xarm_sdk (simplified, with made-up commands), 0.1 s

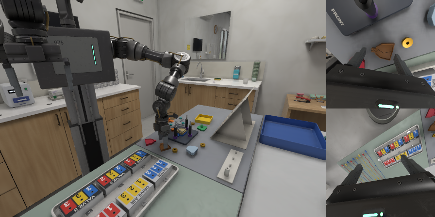R 459 -140 387, 0 0 -100, 0 100 0, 110. L 438 284 28, 0 0 -100, 95 -32 0, 79. Camera 1003 -117 465, -76 55 -33, 60 80 -3
right.set_servo_cartesian([459.4, -140.4, 386.9, -180.0, 0.0, -179.9])
right.set_gripper_position(850)
left.set_servo_cartesian([437.7, 284.4, 27.6, 179.8, 0.1, 71.4])
left.set_gripper_position(613)

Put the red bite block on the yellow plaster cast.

right.set_servo_cartesian([459.5, -140.4, 386.8, -180.0, 0.0, -179.9])
left.set_servo_cartesian([424.4, 280.0, 35.4, 179.8, 0.1, 52.7])
